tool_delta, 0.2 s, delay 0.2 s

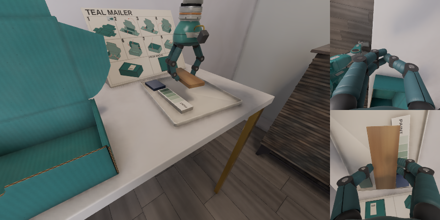R 65 156 427, -1 100 1, -91 0 -41, 50, tips 0 -34 145, 12 33 146, -12 33 146. L -468 114 -86, 0 100 -1, -65 0 76, 0, tips 0 5 144, 12 -4 146, -12 -3 146. Base. Head -33 36. Camera 238, 0 58 81, 100 0 0

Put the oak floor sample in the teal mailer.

R549564488500501533485t500516497i500488498m500487498 L500500500t500499500i500500499m500501499 B500500500
